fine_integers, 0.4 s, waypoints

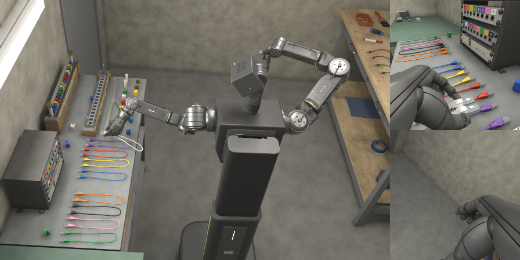R 545 -160 354, 0 0 -100, 100 0 0, 81, tips 13 -10 103, 18 89 104, 3 90 105, -11 90 102, -24 88 86. L 270 636 83, 4 64 -77, 100 -8 -1, 13, tips 14 -21 104, 15 -54 105, 5 -38 53, -8 -36 47, -18 -35 43. Base. Camera -1159 343 1588, 70 -7 -71, -2 -100 8
54456,-15967,35371,-22221,-22195,23,8060,1253,-1035,10329,1775,8899,10427,330,8962,10528,-1055,8990,10218,-2367,8784,8576,27040,63553,8268,-19017,-17501,-6776,1268,1449,-2074,10442,1453,-5444,10529,547,-3759,5266,-809,-3597,4697,-1815,-3472,4302,0,0,0

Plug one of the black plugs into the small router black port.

54511,-15959,35335,-22229,-22189,14,8060,1252,-1034,10329,1776,8898,10428,330,8961,10528,-1056,8989,10218,-2367,8783,8577,27516,64772,1776,-19381,-17241,-6999,0,1665,-4025,9841,1601,-3541,9818,549,-3761,5259,-815,-3610,4670,-1785,-3416,4333,3,-5,-2
